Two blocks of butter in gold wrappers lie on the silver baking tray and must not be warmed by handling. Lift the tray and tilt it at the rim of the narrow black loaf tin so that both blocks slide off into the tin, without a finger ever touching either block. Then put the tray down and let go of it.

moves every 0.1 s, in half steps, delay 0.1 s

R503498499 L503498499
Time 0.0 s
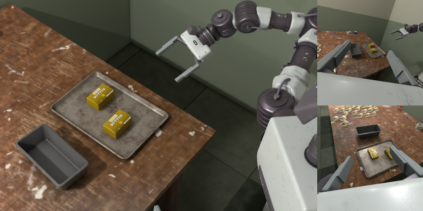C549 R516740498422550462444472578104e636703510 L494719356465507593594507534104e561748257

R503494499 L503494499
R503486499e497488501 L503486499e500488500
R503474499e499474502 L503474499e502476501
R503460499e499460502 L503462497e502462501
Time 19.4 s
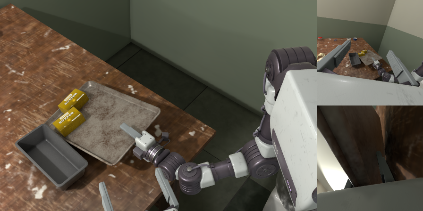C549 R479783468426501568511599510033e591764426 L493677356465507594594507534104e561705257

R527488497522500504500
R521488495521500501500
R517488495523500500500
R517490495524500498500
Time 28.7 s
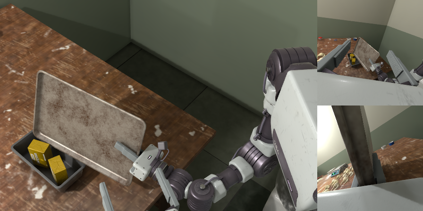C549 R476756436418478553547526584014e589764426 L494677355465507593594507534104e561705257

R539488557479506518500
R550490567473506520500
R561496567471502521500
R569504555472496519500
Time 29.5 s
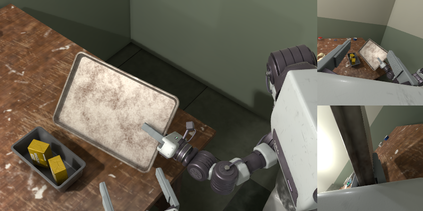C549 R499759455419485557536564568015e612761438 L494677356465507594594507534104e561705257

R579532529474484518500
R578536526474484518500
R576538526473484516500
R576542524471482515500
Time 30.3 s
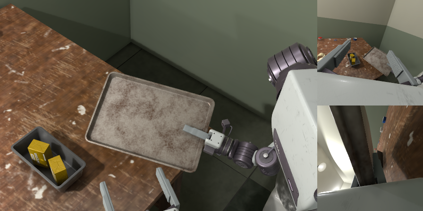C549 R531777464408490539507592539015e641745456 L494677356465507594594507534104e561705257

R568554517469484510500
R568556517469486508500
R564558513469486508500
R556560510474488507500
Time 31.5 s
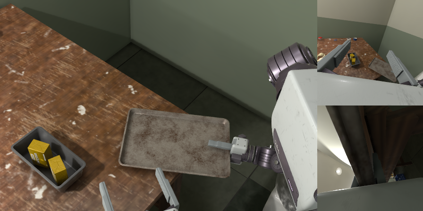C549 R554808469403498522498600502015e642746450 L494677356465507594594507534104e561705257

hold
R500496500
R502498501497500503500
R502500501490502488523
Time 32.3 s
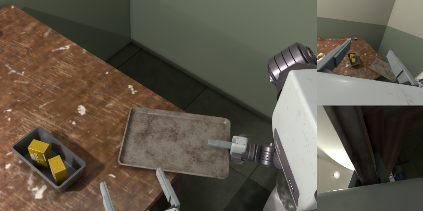C549 R554808469403505523504600498027e645743453 L494677356465507594594507534104e561705257

hold
R513500499498500499512
R536498494
R562496489
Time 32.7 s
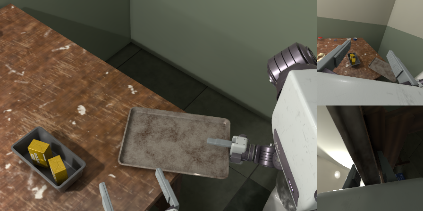C549 R554808468403505523504600497042e645743453 L494677356465507594594507534104e561705257

R582496485
R592494483
R592492481
R578476484498500493540
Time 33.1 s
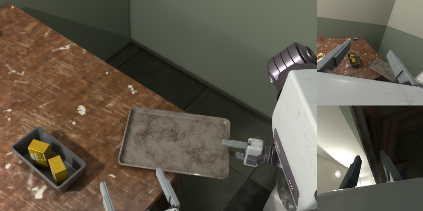C549 R570807465403505523504600497050e651739447 L494677356465507594594507534104e561705257

R557454489496500482540
R540440496494500475540
R527444497494500475540e542408577
R519448494496498477539e503436601
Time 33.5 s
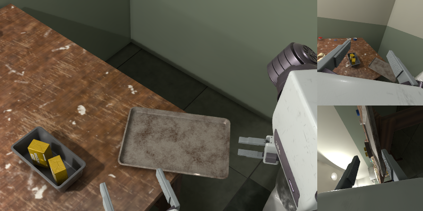C549 R582799462404517523516599495065e663724453 L494677355465507594594507534104e561705257

R517450495495498479500e470460623
R520450499495500479500e451472621
R519456501496500482500e453480593
R513472500498500489500e471488551
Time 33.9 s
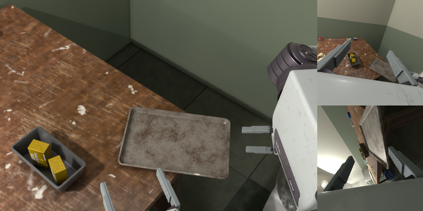C549 R587788461408534522532594491101e660713476 L494677356465507593594507534104e561705257

hold
hold
hold
R499500502499500502500
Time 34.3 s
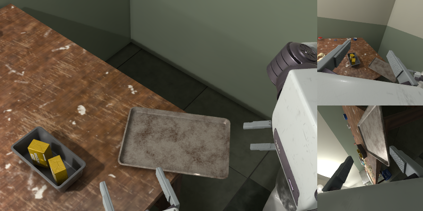C549 R588785461410539521538592490104e656711483 L494677356465507594594507534104e561705257

hold
hold
R502498501
hold
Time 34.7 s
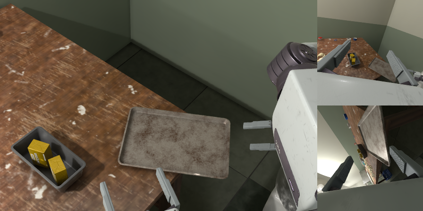C549 R588785461410538521537592490104e656711483 L494677356465507593594507534104e561705257

hold
hold
hold
hold
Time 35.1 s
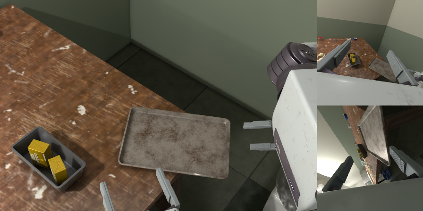C549 R588784461410538521537592490104e656711483 L494677356465507593594507534104e561705257

hold
hold
hold
hold
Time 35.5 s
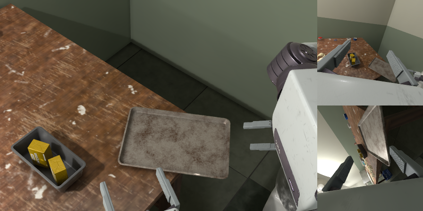C549 R588784461410538521537592490104e656711483 L494677356465507593594507534104e561705257

done
